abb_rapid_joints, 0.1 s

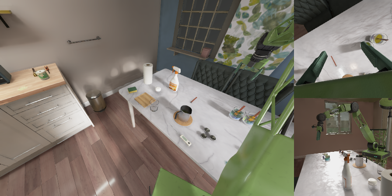R joints 10 33 81 -1 54 -156, 952 -154 325, 21 -5 -98, -54 -84 -7, 104. Torso joints 530. Base. Camera 16 231 697, 67 32 -67, 43 -90 0
MoveAbsJ [9.6,32.9,80.8,-1.1,54.1,-155.9], vmax, fine, tool0;
g_MoveTo 104.0;
Set_torso [529.6];
Set_base [0.0,0.0,0.0];

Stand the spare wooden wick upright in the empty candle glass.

MoveAbsJ [9.7,32.8,80.9,-0.8,54.0,-156.2], vmax, fine, tool0;
Set_base [6.5,16.8,4.1];
